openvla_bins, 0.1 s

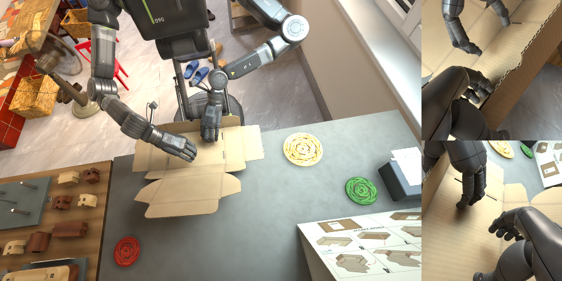R -107 40 866, 17 46 87, 96 11 -25, 66, tips 15 7 124, 21 88 125, 4 88 125, -12 90 122, -27 91 108. L -1 -38 927, 14 54 83, 38 -81 45, 63, tips 15 -10 125, 21 -87 125, 4 -88 125, -13 -83 122, -28 -84 109. Base. Camera 802, -17 -46 -87

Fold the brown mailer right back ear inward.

122 126 118 130 131 136 187 128 127 128 128 129 128 128 129 128 128 129 128 128 129 128 128 128 128 128 128 128 163 128 129 128 128 128 128 128 128 128 128 129 128 128 128 128 128 128 128
